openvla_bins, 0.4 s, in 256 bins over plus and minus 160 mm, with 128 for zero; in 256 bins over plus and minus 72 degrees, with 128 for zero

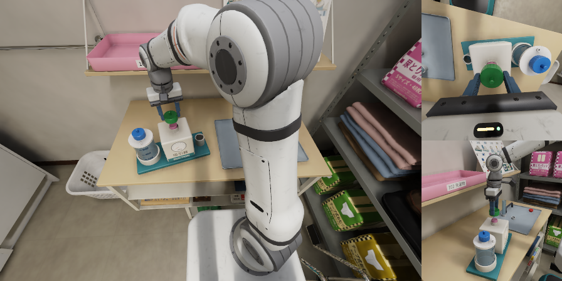R -157 -99 631, -1 62 79, -94 26 -21, 51. Camera 1443, 0 -62 -78

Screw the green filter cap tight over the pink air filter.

128 143 148 128 128 128 96
